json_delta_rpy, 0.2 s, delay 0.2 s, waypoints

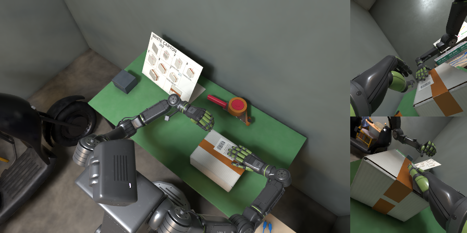R 473 -293 94, 2 42 -91, 3 91 42, 24, tips 57 103 74, 26 140 101, 3 144 111, -18 140 102, -40 123 85. L 489 -66 219, -2 -80 -60, 2 60 -80, 17, tips 15 -31 125, 21 -63 125, 4 -63 125, -13 -63 122, -27 -66 109. Base. Camera 47 -296 1311, 33 33 -89, 61 -79 -7

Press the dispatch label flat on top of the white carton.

{"right": {"position": {"x": 0.7, "y": 5.6, "z": -24.0}, "rotation": {"roll": 0.0, "pitch": 0.2, "yaw": 0.0}, "grip": 0.30, "thumb": {"thumb_x": -1.8, "thumb_y": 0.7, "thumb_z": -0.1}, "index": {"index_x": 0.3, "index_y": 3.0, "index_z": -4.1}, "middle": {"middle_x": 1.1, "middle_y": 8.2, "middle_z": -8.0}, "ring": {"ring_x": 0.0, "ring_y": 4.2, "ring_z": -4.3}, "little": {"little_x": -0.5, "little_y": 1.2, "little_z": -1.6}}, "left": {"position": {"x": 0.1, "y": 2.9, "z": 15.2}, "rotation": {"roll": 0.0, "pitch": 0.0, "yaw": -1.0}, "thumb": {"thumb_x": 0.0, "thumb_y": 0.0, "thumb_z": 0.1}, "index": {"index_x": -0.1, "index_y": 0.0, "index_z": -0.6}, "middle": {"middle_x": 0.0, "middle_y": -0.1, "middle_z": 0.0}, "ring": {"ring_x": 0.1, "ring_y": 0.8, "ring_z": -0.5}, "little": {"little_x": 0.0, "little_y": -0.1, "little_z": 0.0}}, "base": {"forward": -0.4, "left": 0.3, "turn_left": 0.0}}
